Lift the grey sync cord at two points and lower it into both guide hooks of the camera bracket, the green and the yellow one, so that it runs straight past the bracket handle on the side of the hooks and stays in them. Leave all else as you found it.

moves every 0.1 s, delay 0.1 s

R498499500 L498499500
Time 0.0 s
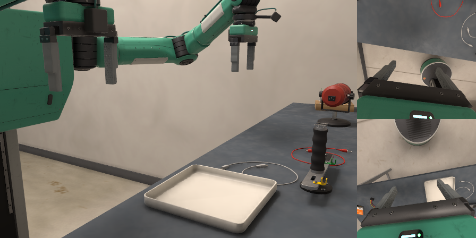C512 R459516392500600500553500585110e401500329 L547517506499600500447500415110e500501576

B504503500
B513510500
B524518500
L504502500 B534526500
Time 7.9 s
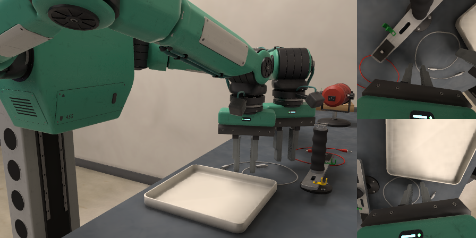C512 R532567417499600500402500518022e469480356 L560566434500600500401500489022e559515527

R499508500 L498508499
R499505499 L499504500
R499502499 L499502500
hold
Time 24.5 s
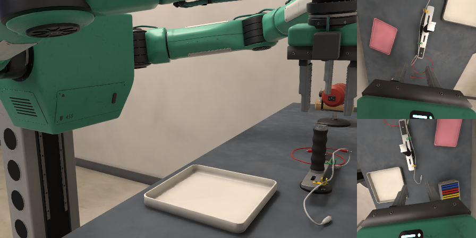C512 R556526378508599512585500448050e461482348 L586525425500600500415500552050e558488513

hold
hold
hold
hold
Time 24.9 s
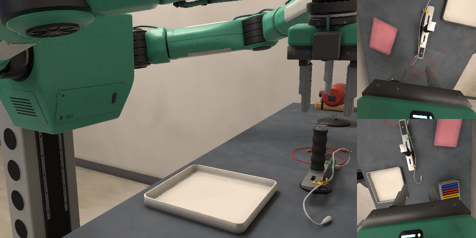C512 R556526378508599512585500448050e461482348 L586525425500600500415500552050e558488513

hold
hold
hold
hold
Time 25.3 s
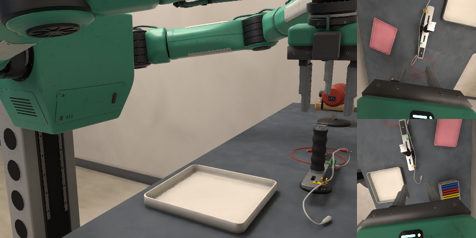C512 R556526378508599512585500448050e461482348 L586525425500600500415500552050e558488513

hold
hold
hold
hold
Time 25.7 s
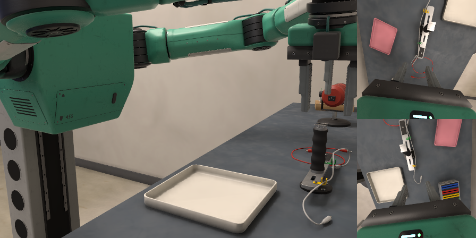C512 R556526378508599512585500448050e461482348 L586525425500600500415500552050e558488513

hold
hold
hold
hold
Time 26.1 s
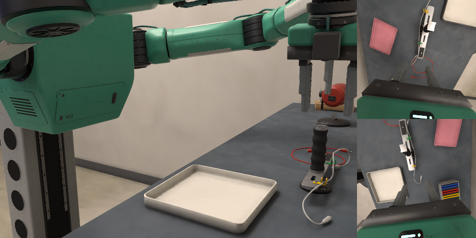C512 R556526378508599512585500448050e461482348 L586525425500600500415500552050e558488513

hold
hold
hold
hold
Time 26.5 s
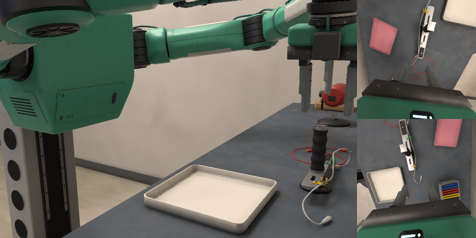C512 R556526378508599512585500448050e461482348 L586525425500600500415500552050e558488513

hold
hold
hold
hold
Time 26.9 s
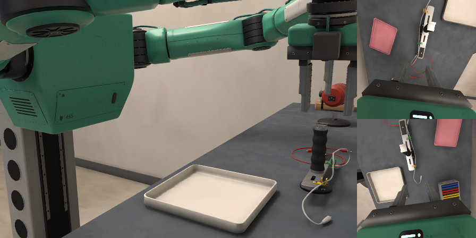C512 R556526378508599512585500448050e461482348 L586525425500600500415500552050e558488513

done
